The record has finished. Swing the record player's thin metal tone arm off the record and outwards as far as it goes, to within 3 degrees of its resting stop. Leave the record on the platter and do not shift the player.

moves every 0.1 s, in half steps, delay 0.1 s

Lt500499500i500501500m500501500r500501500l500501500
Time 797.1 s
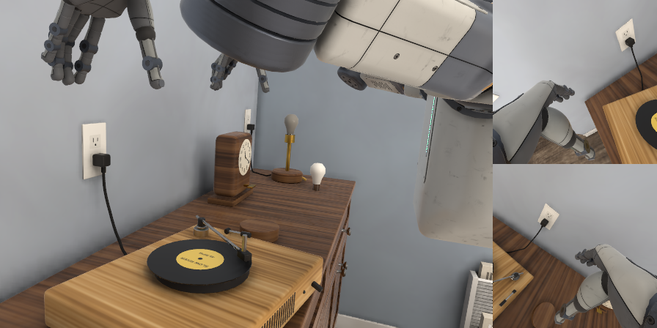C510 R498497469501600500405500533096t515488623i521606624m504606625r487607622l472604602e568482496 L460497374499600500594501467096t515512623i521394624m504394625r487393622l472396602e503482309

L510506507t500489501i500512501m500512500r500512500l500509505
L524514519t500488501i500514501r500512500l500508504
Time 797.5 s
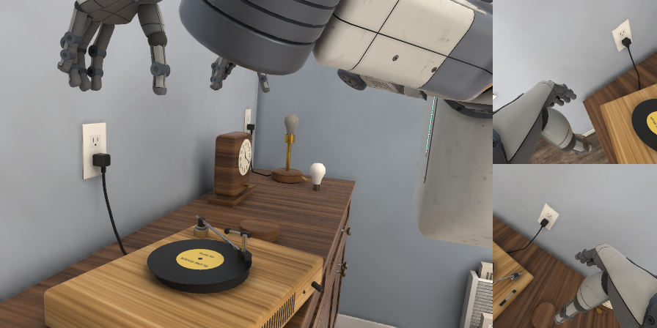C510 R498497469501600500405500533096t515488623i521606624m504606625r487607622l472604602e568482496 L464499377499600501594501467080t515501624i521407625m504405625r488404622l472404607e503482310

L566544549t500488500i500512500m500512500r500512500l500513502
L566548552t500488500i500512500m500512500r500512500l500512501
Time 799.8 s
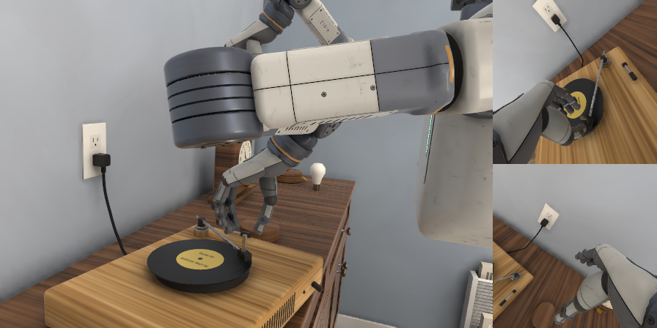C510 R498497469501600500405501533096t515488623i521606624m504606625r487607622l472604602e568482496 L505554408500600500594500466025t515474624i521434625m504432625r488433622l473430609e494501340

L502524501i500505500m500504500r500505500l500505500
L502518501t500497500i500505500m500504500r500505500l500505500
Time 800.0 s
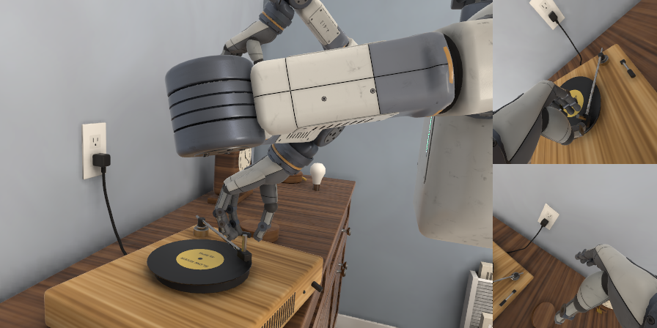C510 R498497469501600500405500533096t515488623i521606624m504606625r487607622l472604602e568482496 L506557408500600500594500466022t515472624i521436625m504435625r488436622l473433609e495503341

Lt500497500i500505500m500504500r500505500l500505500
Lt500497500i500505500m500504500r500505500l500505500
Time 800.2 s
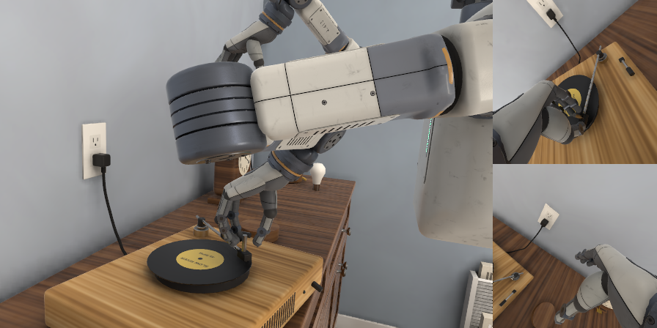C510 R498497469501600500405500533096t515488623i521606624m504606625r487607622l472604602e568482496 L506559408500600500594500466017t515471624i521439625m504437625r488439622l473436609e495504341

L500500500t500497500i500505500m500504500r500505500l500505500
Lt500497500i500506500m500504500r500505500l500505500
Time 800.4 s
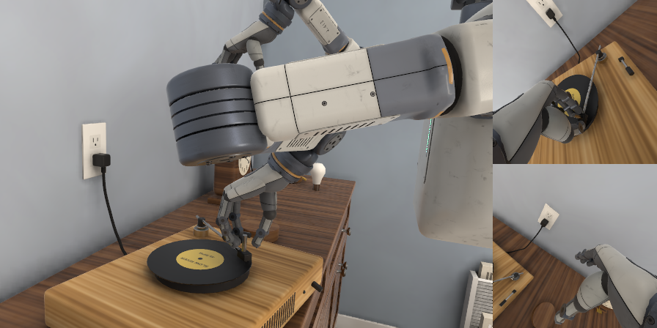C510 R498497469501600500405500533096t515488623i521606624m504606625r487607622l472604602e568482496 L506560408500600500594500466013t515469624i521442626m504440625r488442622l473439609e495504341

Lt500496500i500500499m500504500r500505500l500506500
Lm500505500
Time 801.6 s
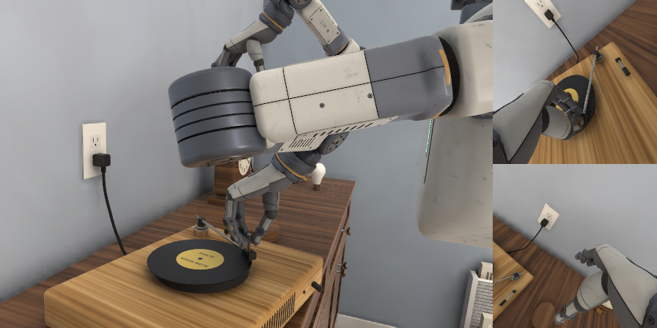C510 R498497469501600500405501533096t515488623i521606624m504606625r487607622l472604602e568482496 L508560410500600500594500466002t515462623i521444625m504446624r488450622l472447609e495505343

L540500534m500501500r500501500l500501500e507508561
L537500538t500498499
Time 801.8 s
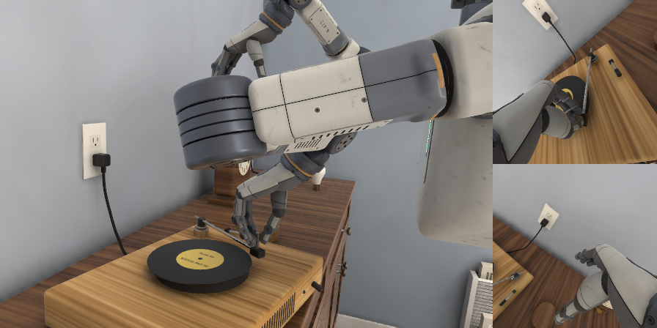C510 R498497469501600500405501533096t515488623i521606624m504606625r487607622l472604602e568482496 L512560413500600500594500466002t516462624i521444625m504446624r488450622l472447609e496507349

L533500537i500503499
L528500534t500497499
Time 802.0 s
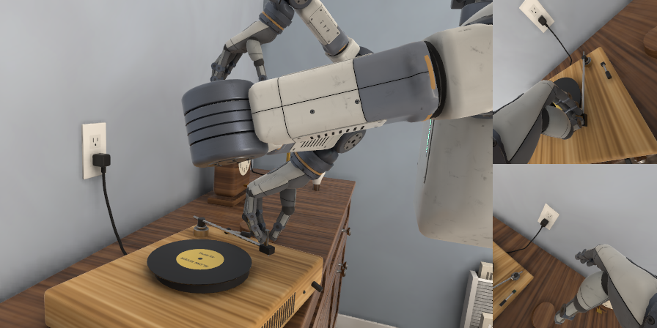C510 R498497469501600500405500533096t515488623i521606624m504606625r487607622l472604602e568482496 L516560417500600500594500466001t516462624i521445625m504446625r488450622l472448609e496507356

L521500526
L516500523
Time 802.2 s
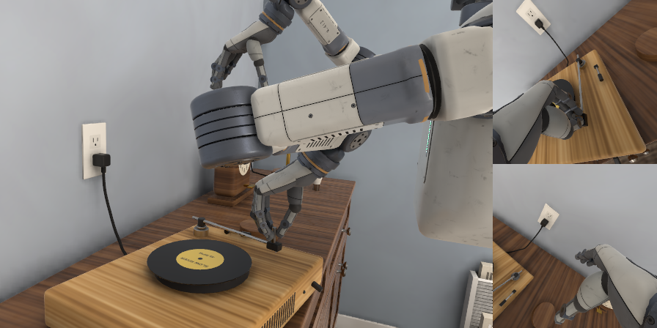C510 R498497469501600500405500533096t515488623i521606624m504606625r487607622l472604602e568482496 L519560421500600500594500466001t516461623i521445625m504447625r488450622l472448609e498509361

L512500518
L508500513
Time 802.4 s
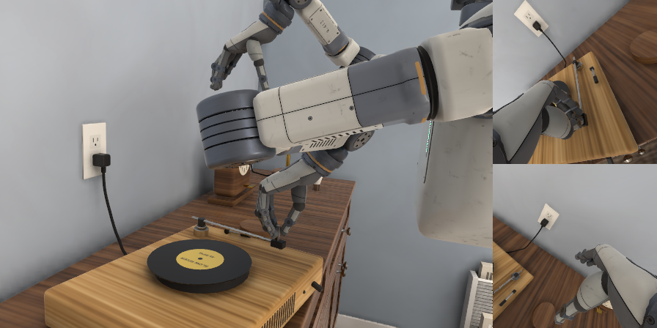C510 R498497469501600500405501533096t515488623i521606624m504606625r487607622l472604602e568482496 L521560423500600500594500466000t516461623i521445625m504447625r488450622l472448609e499510364

hold
hold
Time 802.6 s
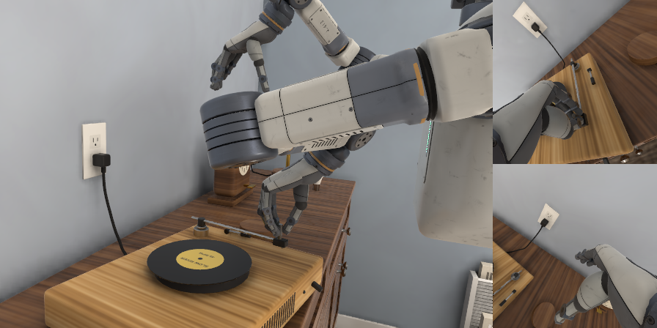C510 R498497469501600500405501533096t515488623i521606624m504606625r487607622l472604602e568482496 L522560425500600500594500466000t516461623i521445625m504447625r488450622l472448609e500510366

Lt499499500m500501500
hold
Li500501500
L499498502t500499500m500500499
L499496502t500501500i500499500m500499500r500499500l500499500
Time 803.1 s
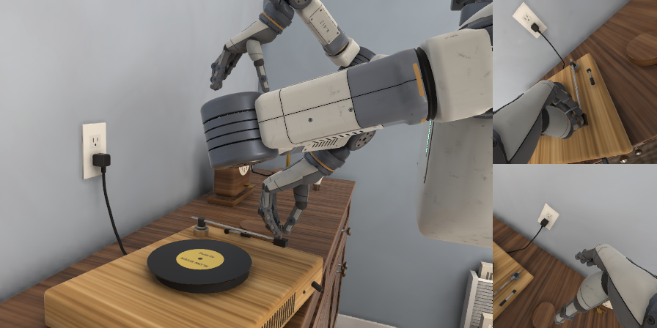C510 R498497469501600500405501533096t515488623i521606624m504606625r487607622l472604602e568482496 L522560425500600500594500466000t515461624i521445625m504447625r488450622l472448609e500510366

L500494500t500503500i500497500m500496500r500496500l500496500
L500492500t500505500i500494500m500495500r500494500l500495500
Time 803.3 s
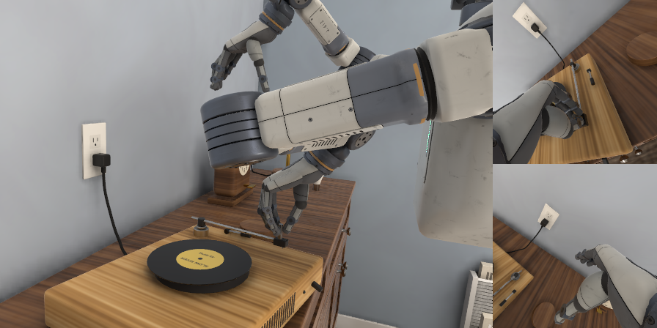C510 R498497469501600500405501533096t515488623i521606624m504606625r487607622l472604602e568482496 L522559425500600500594500466001t516462624i521445625m504446625r488450622l472448609e500510366

L500484500t500517500i500483500m500480500r500475501l500477500e495482504
L501476498t500522500i500478500m500477500r500471500l499476501e494470508
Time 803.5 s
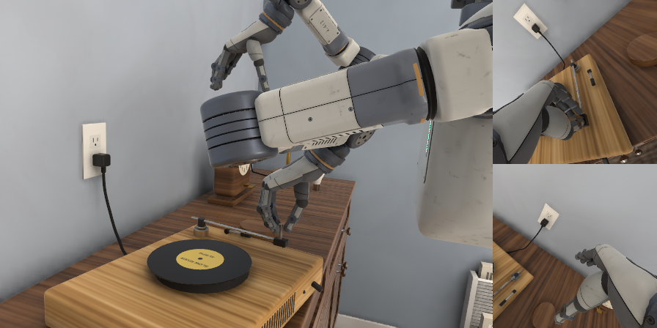C510 R498497469501600500405501533096t515488623i521606624m504606625r487607622l472604602e568482496 L522559425500600500594500466006t515464624i521442625m504443625r488447622l472445609e500509366

L501464498t500518500m500482500r500479499e493460510
L498452496i500491500l501489499e489448505
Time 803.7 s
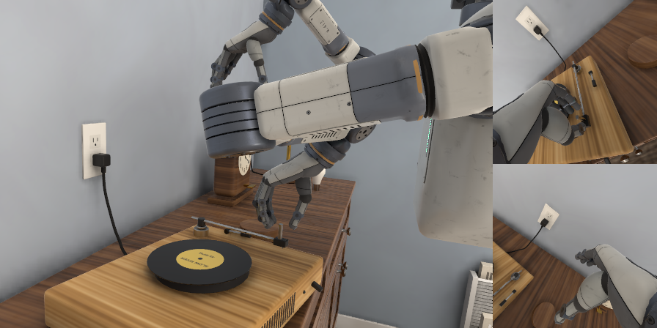C510 R498497469501600500405501533096t515488623i521606624m504606625r487607622l472604602e568482496 L522556425500600500594500466033t515477624i521429625m504428625r487428623l471428610e499506367

L495438489e487430498
L495428482e488416492
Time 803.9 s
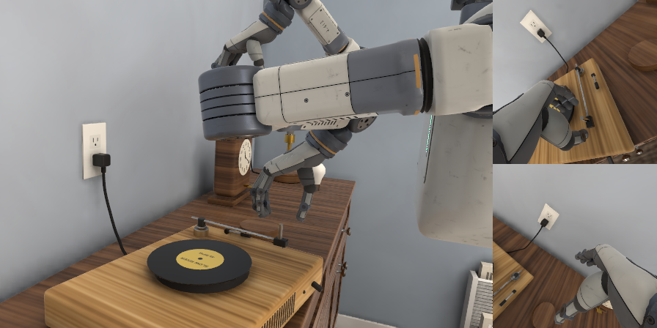C510 R498497469501600500405501533096t515488623i521606624m504606625r487607622l472604602e568482496 L522551424500600500594500466049t515485624i521421625m504420625r487420622l471420610e498501367

L490422469e489400473
L486426459e495396458
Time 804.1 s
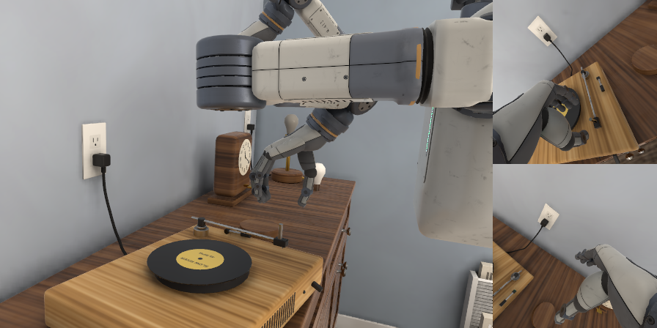C510 R498497469501600500405501533096t515488623i521606624m504606625r487607622l472604602e568482496 L521543423500600500594500466051t515486624i521420625m504420625r487419621l472417609e496491366

L485444458e499418451
L488464465500500500500e502442455
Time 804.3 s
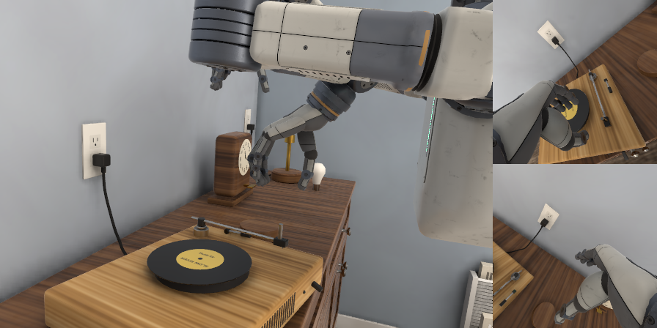C510 R498497469501600500405501533096t515488623i521606624m504606625r487607622l472604602e568482496 L520535418500600500594500466051t515486624i521420625m504420625r487419621l472417609e495480362

L493482478e502468472
hold
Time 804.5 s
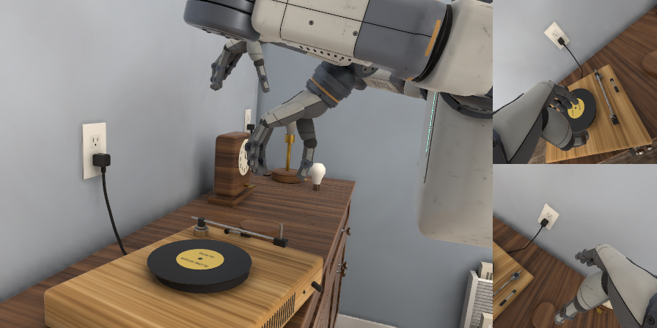C510 R498497469501600500405501533096t515488623i521606624m504606625r487607622l472604602e568482496 L518530414500600500594500466051t515486624i521420625m504420625r487419621l472417609e495473356

hold
hold
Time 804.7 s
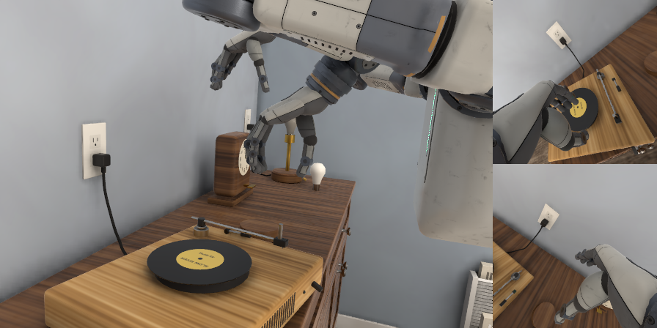C510 R498497468501600500405500533096t515488623i521606624m504606625r487607622l472604602e568481496 L518530413500600500594500466051t515486624i521420625m504420625r487419621l472417609e496472355

hold
hold
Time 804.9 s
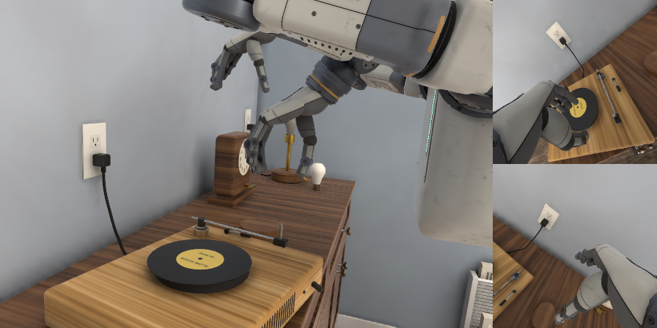C510 R498497469501600500405501533096t515488623i521606624m504606625r487607622l472604602e568481496 L518530413500600500594500466051t515486624i521420625m504420625r487419621l472417609e496472355

hold
hold
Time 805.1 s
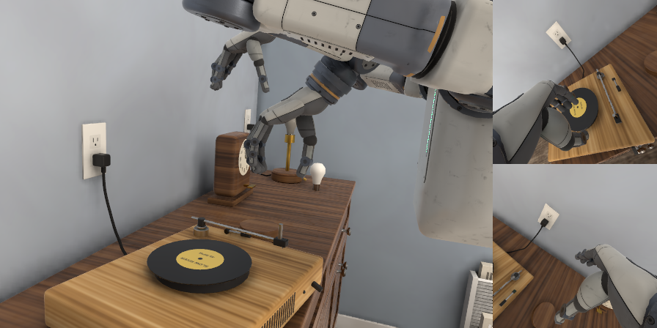C510 R498497469501600500405501533096t515488623i521606624m504606625r487607622l472604602e568481496 L518530413500600500594500466051t515486624i521420625m504420625r487419621l472417609e496472355

hold
hold
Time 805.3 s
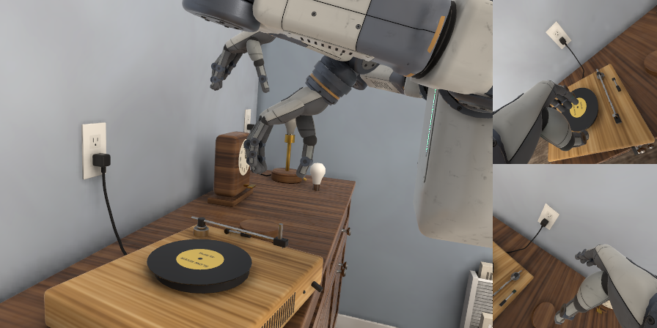C510 R498497469501600500405501533096t515488623i521606624m504606625r487607622l472604602e568481496 L518530413500600500594500466051t515486624i521420625m504420625r487419621l472417609e496472355

done
